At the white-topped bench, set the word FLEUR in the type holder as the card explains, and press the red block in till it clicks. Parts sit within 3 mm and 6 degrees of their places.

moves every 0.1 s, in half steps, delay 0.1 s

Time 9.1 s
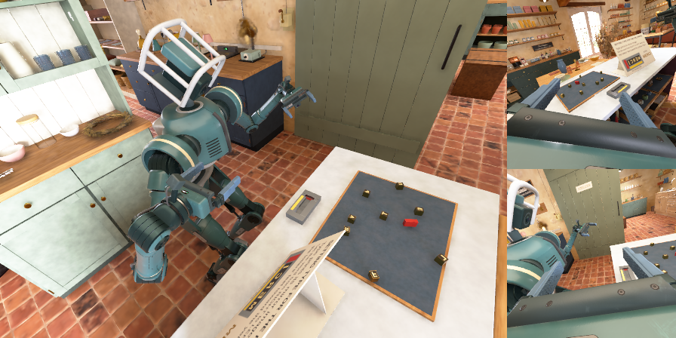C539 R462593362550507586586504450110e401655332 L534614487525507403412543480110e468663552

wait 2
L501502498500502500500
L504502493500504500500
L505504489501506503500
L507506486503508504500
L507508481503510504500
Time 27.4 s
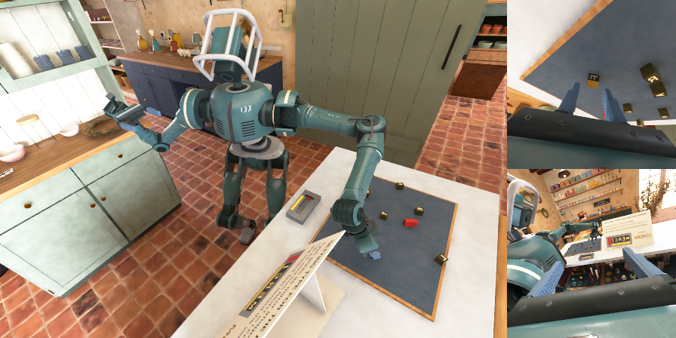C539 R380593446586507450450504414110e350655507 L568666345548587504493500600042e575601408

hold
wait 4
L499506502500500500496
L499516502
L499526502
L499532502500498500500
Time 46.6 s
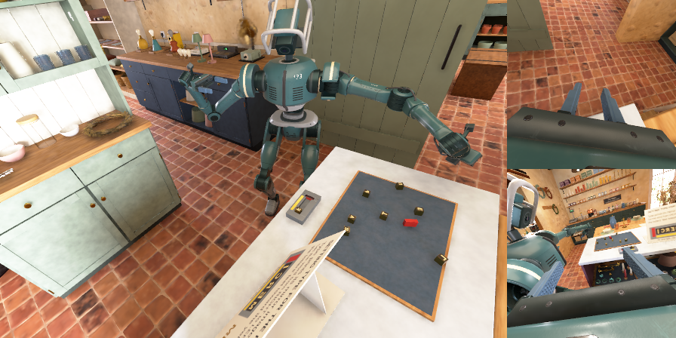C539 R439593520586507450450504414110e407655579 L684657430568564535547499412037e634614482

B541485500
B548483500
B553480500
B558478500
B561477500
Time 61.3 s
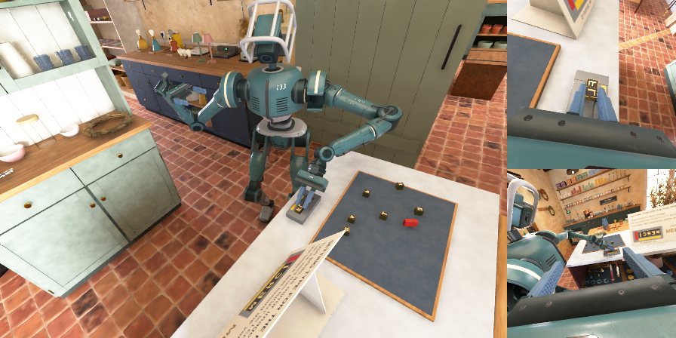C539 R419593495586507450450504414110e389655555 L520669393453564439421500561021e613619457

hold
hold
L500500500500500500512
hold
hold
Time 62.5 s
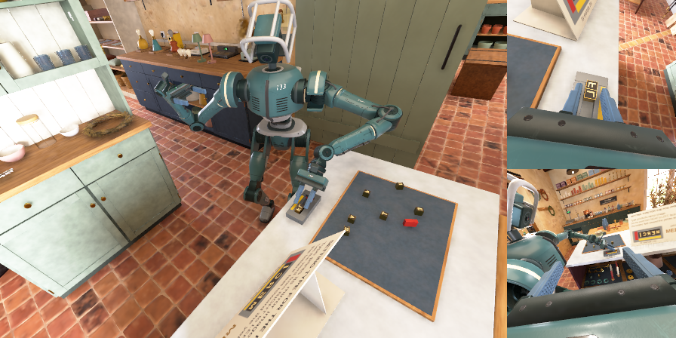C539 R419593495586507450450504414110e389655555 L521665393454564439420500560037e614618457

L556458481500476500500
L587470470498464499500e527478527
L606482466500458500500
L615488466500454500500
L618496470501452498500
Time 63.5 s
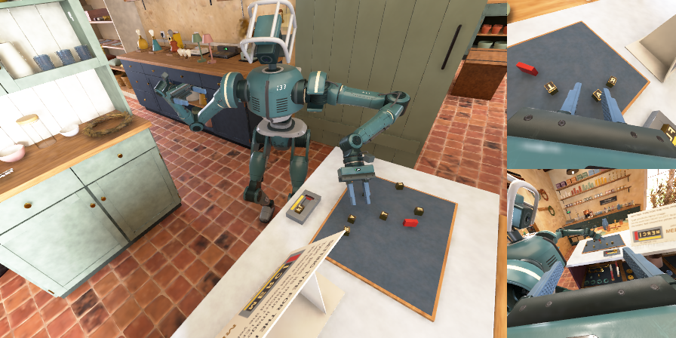C539 R419593495586507450450504414110e388655555 L576656382509564424401500489037e626611473

L622496507500454500500
L621494513501454498500
L620496520501452498500
L617496525500452500500
L615498533500454500500
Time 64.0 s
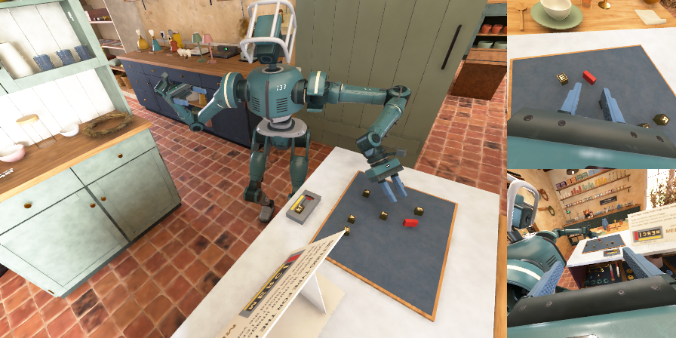C539 R419593495586507450450504414110e388655555 L609655386540564435415500447037e630609482

L614498539500454500500
L612498545501454498500
L610498548501452498500
L607498554500452500500
L605498559500452500500
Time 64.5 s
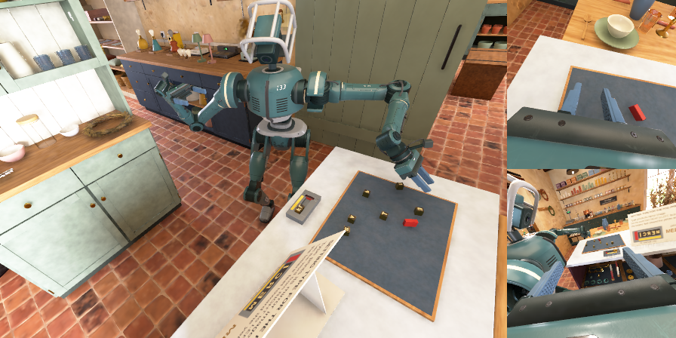C539 R419593495586507450450504414110e388655555 L638655398564564458445500417037e633606489

L602498564500452500500
L599500570500452500500
L595500574501452498500e506498523
L590500579501452498500e505498521
L587500581500450500500e504498518
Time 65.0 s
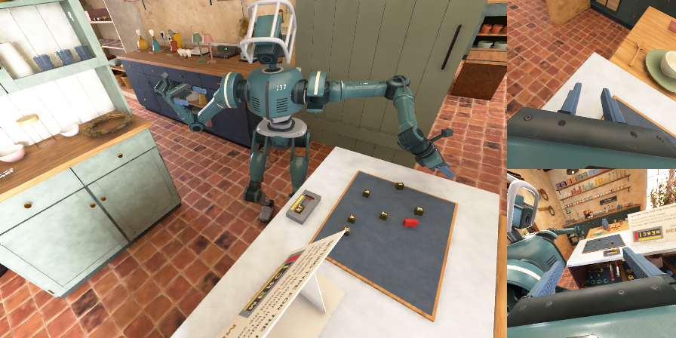C539 R419593495586507450450504414110e388655555 L664655418576564490486500401037e634604496

L585500585500450500500e504496520
L579502589500450500500e503498517
L574502593500450500500e503496517
L568502597501448498500e502498514
L564502599501446498500
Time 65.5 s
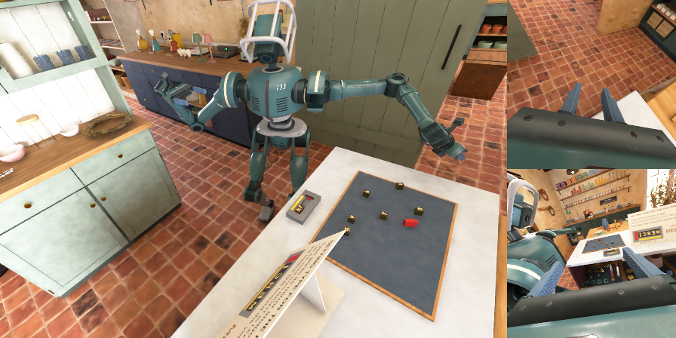C539 R419593495586507450450504414110e389655555 L685655442572564525533500406037e635603500

L559502601500446500500
L553502605500446500500
L548504605501446498500
L543504602501446498500
L537502592500452500500e502512496
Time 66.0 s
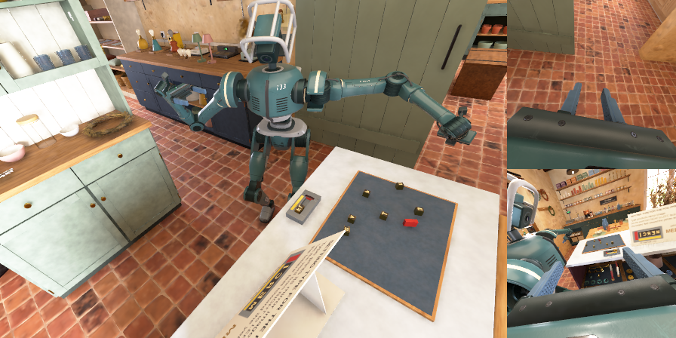C539 R419593495586507450450504414110e389655555 L699657470551564558575500434037e635603501

L531502580500458500500e498512495
L524502563498466499500
L520500550501474498500
L513500536500482500500
L507502521500488500500
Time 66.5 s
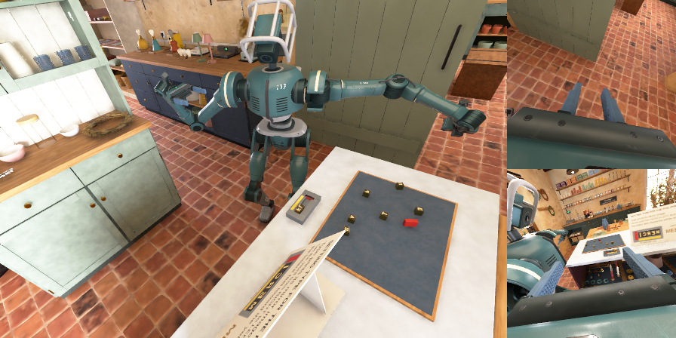C539 R419593495586507450450504414110e389655555 L705657486532564570591500459037e635605499

L503500508
hold
hold
hold
B502499500
B507497500
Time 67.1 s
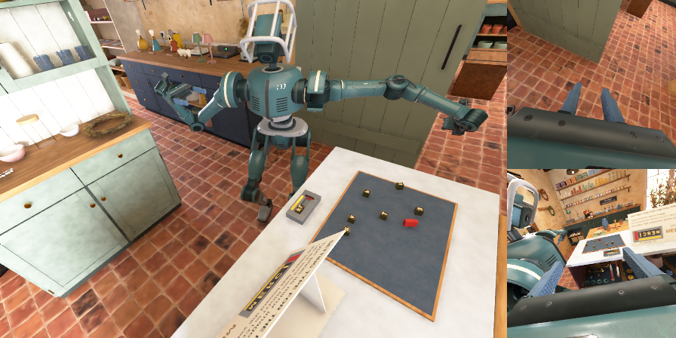C539 R418593495586507450450504414110e388655555 L705657487530564570592500461037e635605498

L500500500 B514495500
B522492500
B530490500
B536487500
B542485500
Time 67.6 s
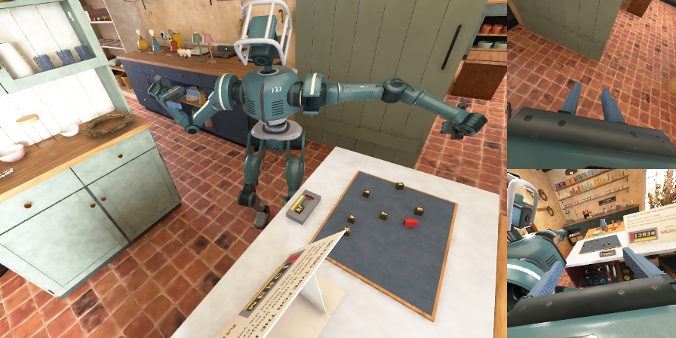C539 R410593484586507450450504414110e380655544 L697657477530564570592500461037e627605487

B548482500
B553481500
B558479500
B561478500
B564477500
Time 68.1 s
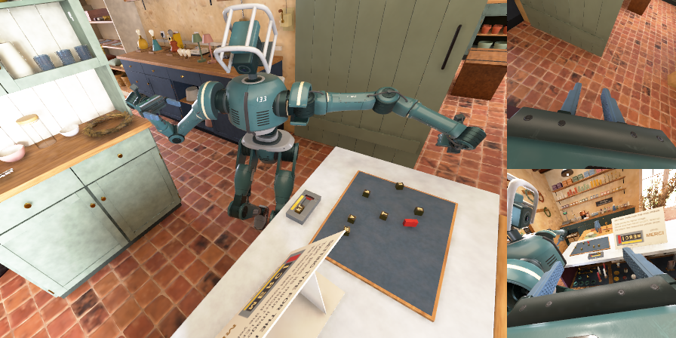C539 R391593459586507450450504414110e361655520 L678657452530564570592500461037e608605463

B566476500
B568475500
B568475501
B567476501
B566476500
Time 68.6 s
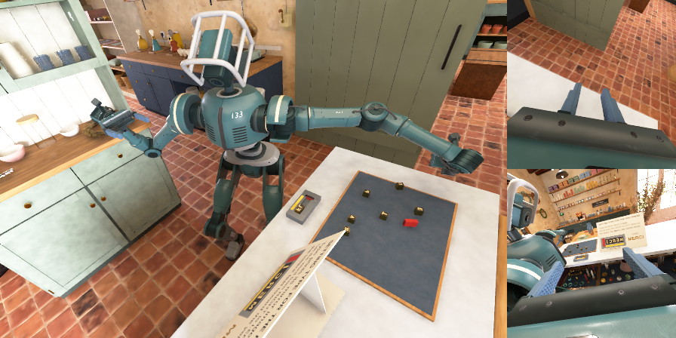C539 R368593428586507450450504414110e338655489 L655657422530564570592500461037e584605432

B564477500
B561478500
B557479500
B553481500
B548483500
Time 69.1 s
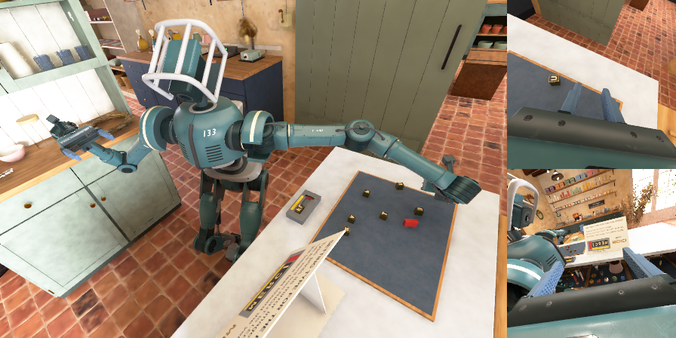C539 R347594401586507450450504414110e317655462 L634657395530564570592500461037e564605405

B542485500
B536487500
B529489500
B522492500
B514495500
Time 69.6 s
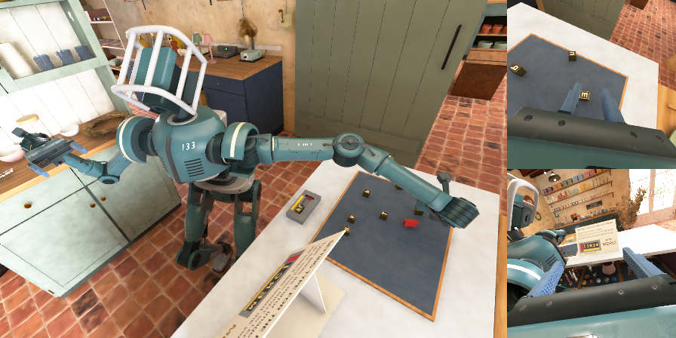C539 R335594386586507450450504414110e305655447 L622657379530564570592500461037e552605390

B507497500
hold
hold
hold
hold
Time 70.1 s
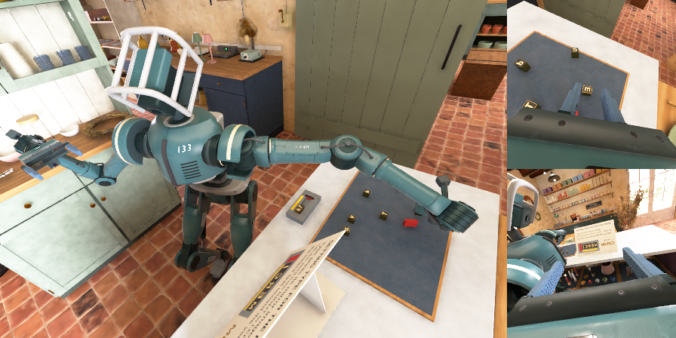C539 R334593385586507450450504414110e304655445 L621657378530564570592500461037e551605389

hold
L500502504
L500506509
L501512512
L503516513
L504514511
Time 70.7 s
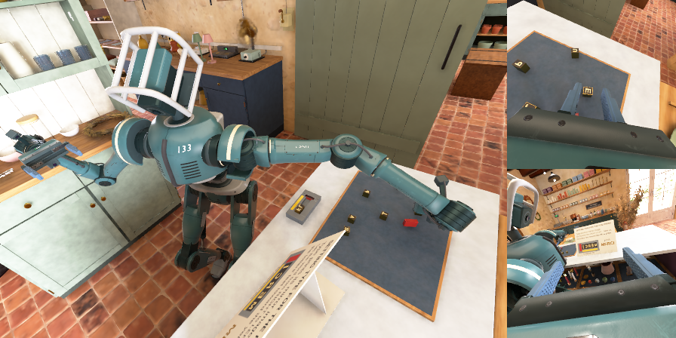C539 R334593385586507450450504414110e304655445 L621659380530564570592500461037e551605390

L504510506
hold
hold
hold
hold
hold
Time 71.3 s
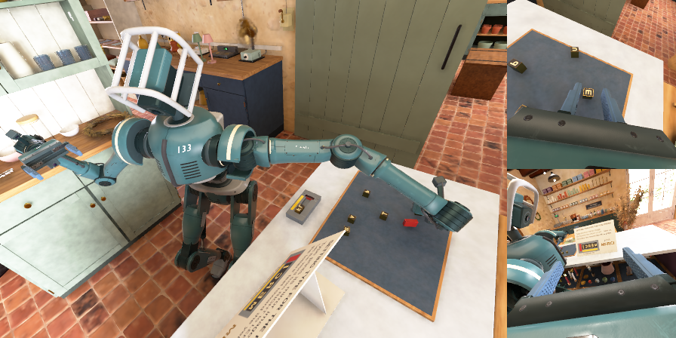C539 R334593385586507450450504414110e304655445 L622661381530564570592500461037e551605390

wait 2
L501504503500498500497
L502508505500496500497
L503520508500492500500
L504528511500490500500
L504532511500492500500
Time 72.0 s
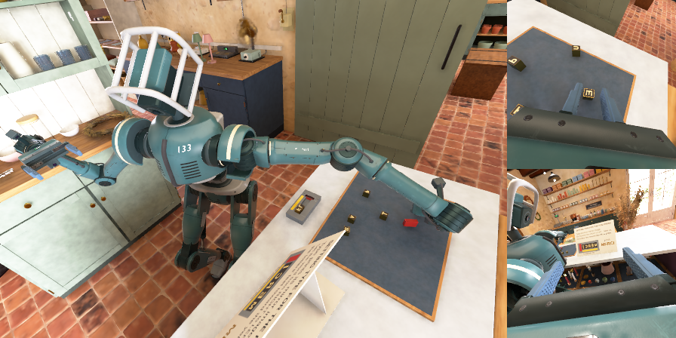C539 R334593385586507450450504414110e304655445 L622665383526564572594500466034e550607386

L503530508500496500500
L502522505
L501514503
hold
hold
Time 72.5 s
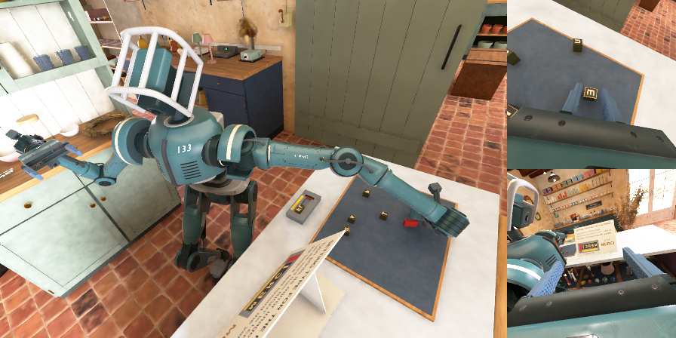C539 R334593385586507450450504414110e304655445 L623670384525564573595500467034e549609382

hold
L500500500500500500478
hold
hold
hold
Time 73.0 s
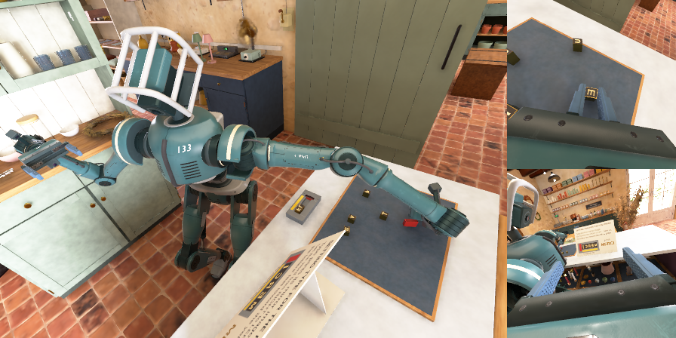C539 R334593385586507450450504414110e304655445 L623670384525564572595500467021e549609382

hold
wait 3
L500492500
L501480498
L502464496500504500500
L502452492500512500500
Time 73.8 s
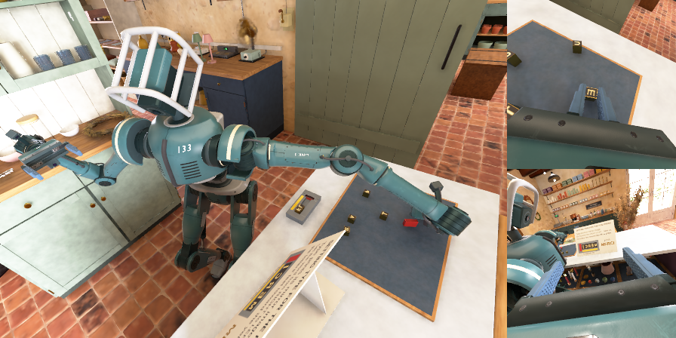C539 R334593385586507450450504414110e304655445 L623666383526564572594500466021e550607385

L505456480500528500500
L510468467502542501500
L511482456502550501500e504486551
L508492453500554500500
L504498451500556500500
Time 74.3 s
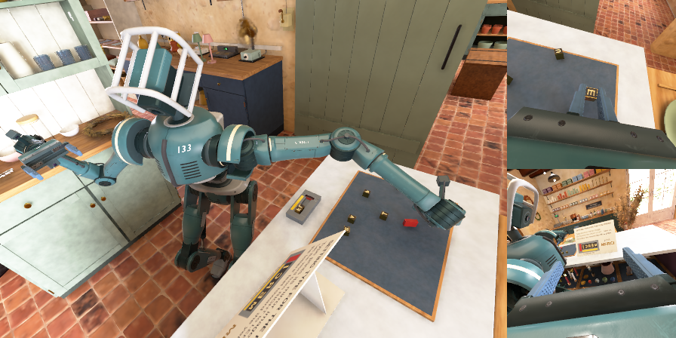C539 R334593385586507450450504414110e304655445 L625658375551564557575500434021e551602399

L500498451500556500500
L495498448500554500500
L491498446499554502500
L486498444501554503500
L479496440500556500500e496492536
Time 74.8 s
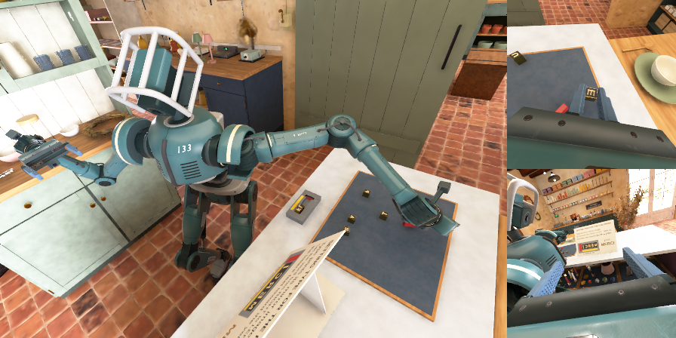C539 R334593385586507450450504414110e304655445 L623658360572564525533500406021e551597409

L469496437500556500500e495496538
L461498436499554502500
L452498436499554502500
L443498440500554500500
L435496443500556500500
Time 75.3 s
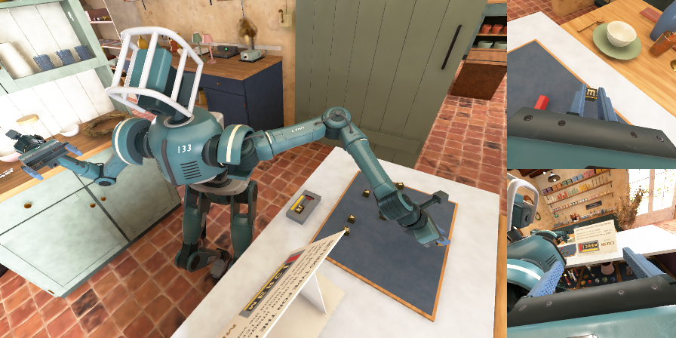C539 R334593385586507450450504414110e304655445 L612657343576564486482500402021e549595417

L429498445500556500500
L424498446500554500500
L420498449499554502500
L417496452501554503500
L418498454502552501500
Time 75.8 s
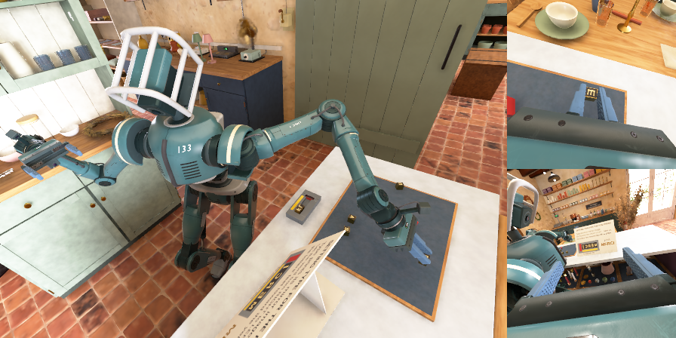C539 R334593385586507450450504414110e304655445 L592656329559564451436500423021e546591424

L425498458500548500500
L435498465499542502500
L446498473499532502500
L454498479500524500500
L470498485500518500500
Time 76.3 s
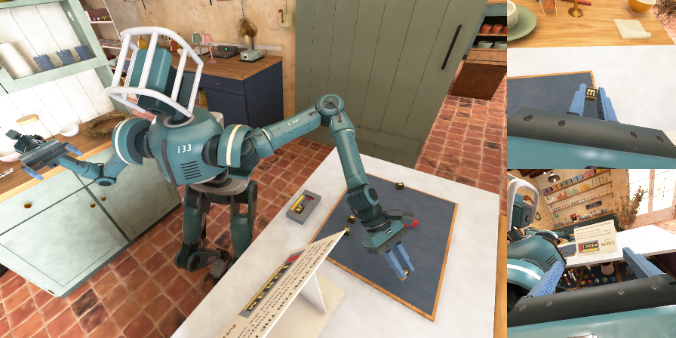C539 R334593385586507450450504414110e304655445 L575655320539564434414500449021e546587424

L482500491500512500500
L491500496
hold
hold
B499500500
B496502500
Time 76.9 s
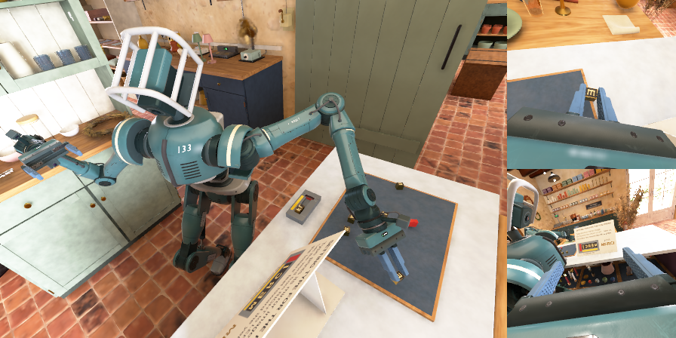C539 R334593385586507450450504414110e304655445 L573655319535564432411500454021e546586423

B490504500
B482507500
B474509500
B467512500
B460514500
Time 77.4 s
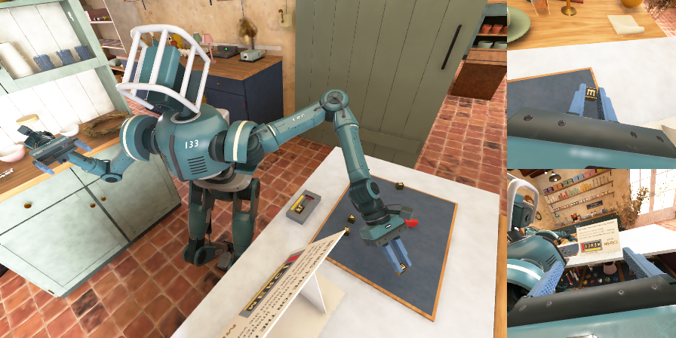C539 R341594394586507450450504414110e311655454 L580655328535564432411500454021e553586432

B454517500
B449518500
B445520500
B441522500
B437523500
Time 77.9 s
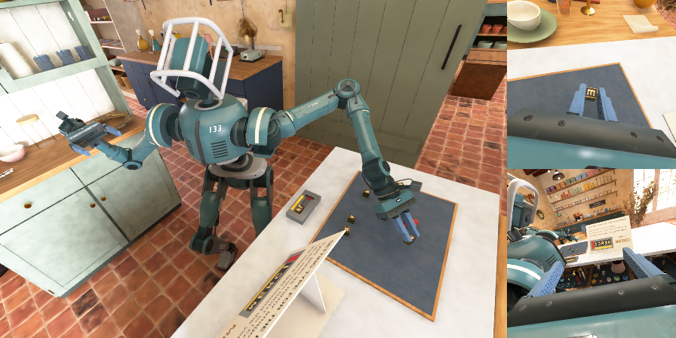C539 R359594417586507450450504414110e329655478 L598655352535564432411500454021e571586456

B434524500
B433524500
B433525500
B433525500
B433524500
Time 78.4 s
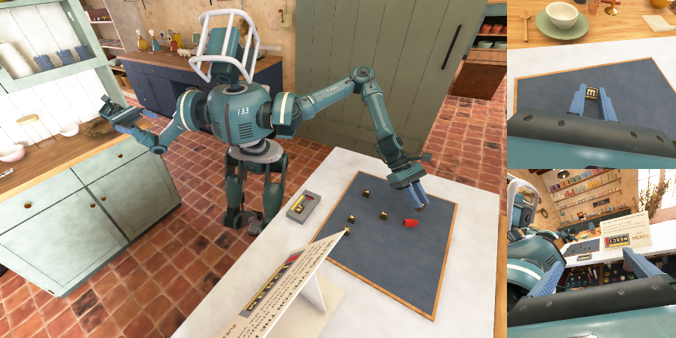C539 R383593448586507450450504414110e353655508 L621655382535564432411500454021e594586486

B434523500
B437523500
B441522500
B446520500
B451518500
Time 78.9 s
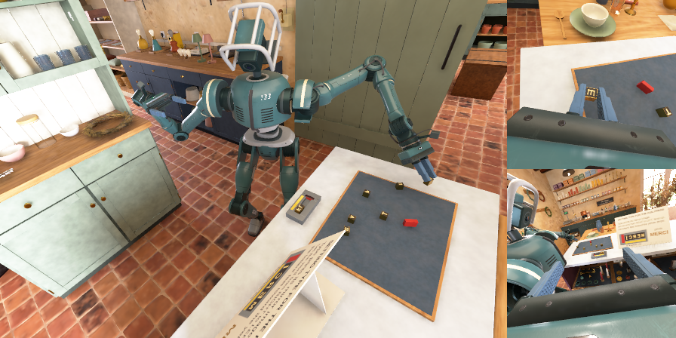C539 R404593476586507450450504414110e374655536 L643655410535564432411500454021e615586514

B456516500
B462514500
B469511500
B476509499
B483506499
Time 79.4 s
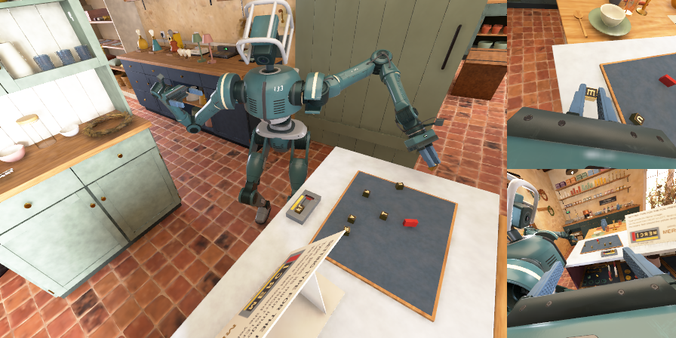C539 R417593492586507450450504414110e386655552 L655655426535564432411500454021e628586530

B490504500
hold
hold
hold
hold
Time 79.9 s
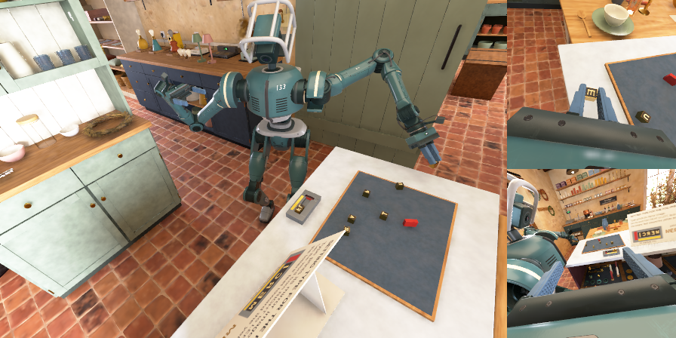C539 R418593494586507450450504414110e388655554 L656655428535564432411500454021e629586532

hold
L492500494500502500500
L484500487500504500500
L470500476500508500500
L457500465500512500500
L438502454500518500500
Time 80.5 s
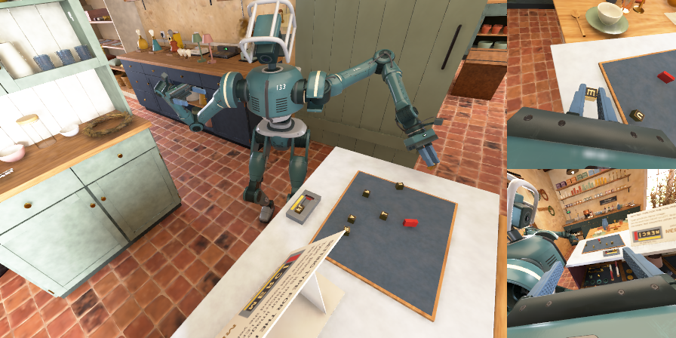C539 R418593494586507450450504414110e388655554 L650655423531564430409500459021e631588529

L425502445500522500500
L412502438500524500500
L406502437500524500500
L404502441500524500500
L402502446499526502500
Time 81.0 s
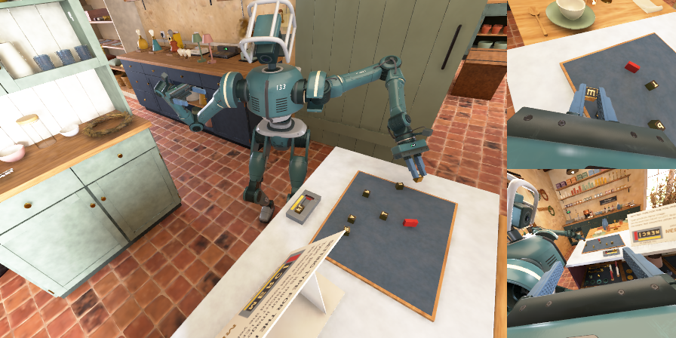C539 R418593494586507450450504414110e388655554 L628656407516564425402501480021e634592516

L396502453499526502500
L394502458500526500500
L394502462498526499500
L391502468500526500500
L388502473499526502500
